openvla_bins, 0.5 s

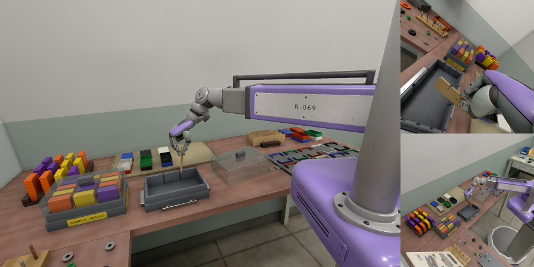R -76 72 739, 6 94 33, -99 9 -9, 0, tips 15 40 122, 24 54 121, 6 53 123, -8 29 64, -17 31 56. Base. Camera 441, -5 -94 -33

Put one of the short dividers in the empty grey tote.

87 161 93 126 100 120 0 128 128 128 128 128 128 128 128 128 128 128 128 128 128 128 128 128 128
